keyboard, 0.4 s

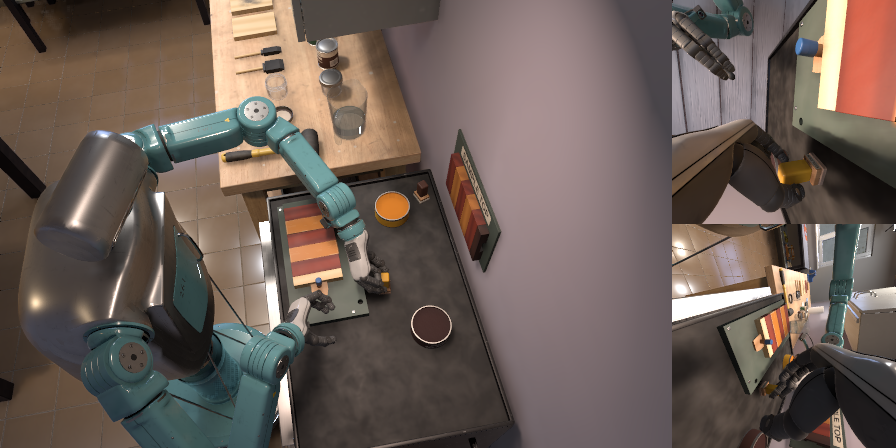R -89 1030 388, 63 77 11, -16 0 99, 52, tips 15 13 124, 21 80 125, 4 81 125. L 33 1115 527, 64 77 -8, 12 1 99, 21, tips 16 -21 124, 15 -71 125, 7 -44 68. Base. Camera 2126, -6 85 52, 100 7 0

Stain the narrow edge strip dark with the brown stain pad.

L> d2 r56 w7 q1 z2 thumb -1 1 0 middle -1 0 5
